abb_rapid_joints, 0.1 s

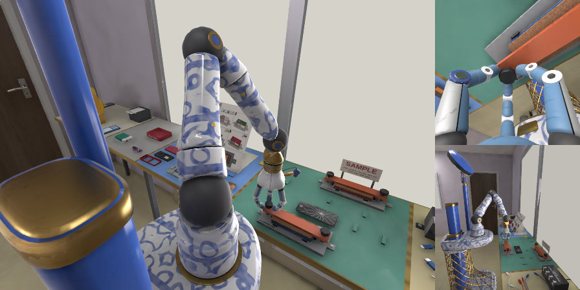R joints -44 35 -54 137 57 34 105, 370 -24 58, 0 0 -100, -95 -32 0, 30, tips 0 -23 145, 21 12 146, -18 11 146. Torso joints 544. Base. Camera -211 -231 623, 71 51 -48, 57 -82 -3
MoveAbsJ [-43.5,35.5,-54.1,136.9,56.9,34.0,104.9], vmax, fine, tool0;
g_MoveTo 29.6;
Set_thumb [0.0,-23.2,145.1];
Set_index [20.5,12.2,145.9];
Set_middle [-18.3,11.0,145.9];
Set_torso [544.3];
Set_base [0.0,0.0,0.0];

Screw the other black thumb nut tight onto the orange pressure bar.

MoveAbsJ [-38.8,32.2,-48.2,136.9,51.5,30.5,83.5], vmax, fine, tool0;
g_MoveTo 43.4;
Set_thumb [0.0,-30.2,146.1];
Set_index [25.8,14.8,145.9];
Set_middle [-25.3,15.0,145.9];
